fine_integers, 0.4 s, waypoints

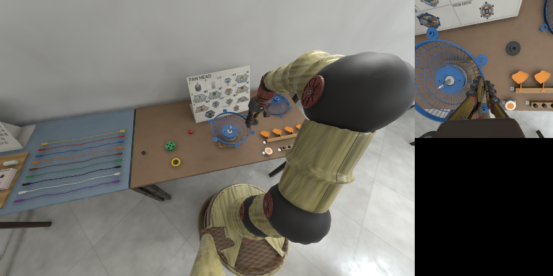R 491 -136 143, 0 7 -100, 6 -100 -7, 5. Base. Camera 43 180 789, 51 -8 -86, -15 -99 0
49135,-13597,14335,-30719,-953,-47,545,0,0,0

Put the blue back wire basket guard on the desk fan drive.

49099,-13562,13304,-30672,-951,-33,46,-3,1,0
